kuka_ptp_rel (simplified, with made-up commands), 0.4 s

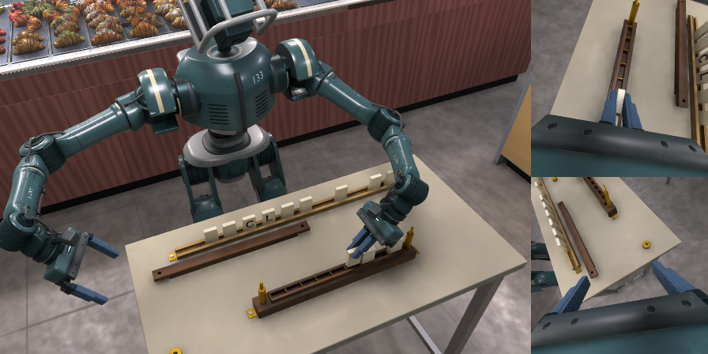R joints 67 77 -56 75 -59 87 -72, 473 -441 1036, 22 61 -76, 94 -34 0, 110. L joints 68 32 -59 66 -80 80 -63, 579 129 955, 0 -63 -78, -100 0 0, 11. Torso joints 398. Base. Camera 1137 -306 1834, -69 26 -67, 37 93 -3

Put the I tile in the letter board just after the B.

L: PTP_REL {A1 -1.60, A2 -0.37, A3 -0.38, A4 -0.96, A5 -0.44, A6 -1.43, A7 -1.62}
L: GRIP(0.0)
